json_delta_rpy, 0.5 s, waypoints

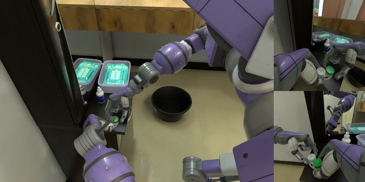R 482 -203 15, 8 64 -77, 99 -12 0, 22, tips 15 21 125, 15 73 126, 6 43 74, -10 40 66. L 506 -167 15, -37 -53 -77, -82 57 0, 15, tips 15 -26 125, 15 -67 126, 7 -44 67, -10 -41 59. Camera 314 318 661, 11 -73 -68, -99 -13 -2

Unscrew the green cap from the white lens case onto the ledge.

{"right": {"position": {"x": -0.4, "y": 2.9, "z": -0.4}, "rotation": {"roll": 0.1, "pitch": -0.3, "yaw": -41.6}, "grip": 0.24, "thumb": {"thumb_x": -0.1, "thumb_y": 0.6, "thumb_z": 0.0}, "index": {"index_x": -0.2, "index_y": -0.3, "index_z": 0.0}, "middle": {"middle_x": -0.1, "middle_y": 0.1, "middle_z": 0.3}, "ring": {"ring_x": 0.0, "ring_y": 0.0, "ring_z": -0.6}}, "left": {"position": {"x": 0.0, "y": -0.2, "z": 0.0}, "grip": 0.00, "thumb": {"thumb_x": 0.1, "thumb_y": -5.9, "thumb_z": -1.0}, "index": {"index_x": 0.1, "index_y": 5.3, "index_z": -1.0}, "middle": {"middle_x": -0.1, "middle_y": 0.0, "middle_z": -0.1}, "ring": {"ring_x": 0.0, "ring_y": -0.1, "ring_z": -0.7}}}
